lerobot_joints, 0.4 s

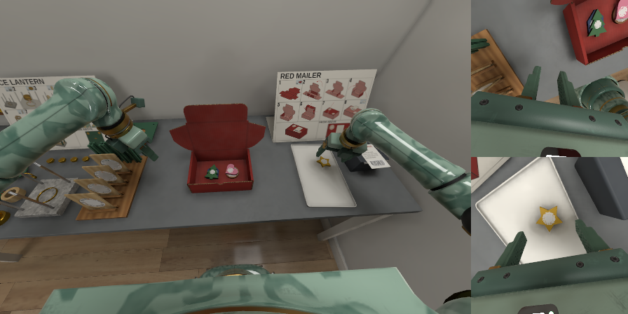R joints 41 55 -37 95 84 -101 76, 513 -405 71, 20 -7 -98, -33 -94 0, 85. L joints 64 53 -53 113 115 -118 56, 471 250 181, 9 -13 -99, -58 -81 6, 30. Torso joints 294. Base. Head -3 53. Camera 157 -4 571, 60 -3 -80, -5 -100 0
{"right_j1.pos": 41.5, "right_j2.pos": 55.3, "right_j3.pos": -37.3, "right_j4.pos": 95.4, "right_j5.pos": 84.4, "right_j6.pos": -101.3, "right_j7.pos": 76.0, "right_grip.pos": 77, "left_j1.pos": 64.4, "left_j2.pos": 53.2, "left_j3.pos": -52.9, "left_j4.pos": 113.0, "left_j5.pos": 115.1, "left_j6.pos": -118.1, "left_j7.pos": 55.9, "left_grip.pos": 27, "t1.pos": 294.4, "forward.pos": 0.0, "left.pos": 0.0, "turn_left.pos": 0.0, "pan.pos": -3.0, "tilt.pos": 53.3}

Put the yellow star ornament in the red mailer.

{"right_j1.pos": 39.1, "right_j2.pos": 51.1, "right_j3.pos": -37.4, "right_j4.pos": 86.9, "right_j5.pos": 78.2, "right_j6.pos": -91.6, "right_j7.pos": 57.9, "right_grip.pos": 65, "left_j1.pos": 64.4, "left_j2.pos": 53.3, "left_j3.pos": -52.9, "left_j4.pos": 113.1, "left_j5.pos": 115.1, "left_j6.pos": -118.1, "left_j7.pos": 55.9, "left_grip.pos": 27, "t1.pos": 294.4, "forward.pos": 0.0, "left.pos": 0.0, "turn_left.pos": 0.0, "pan.pos": -3.0, "tilt.pos": 53.3}
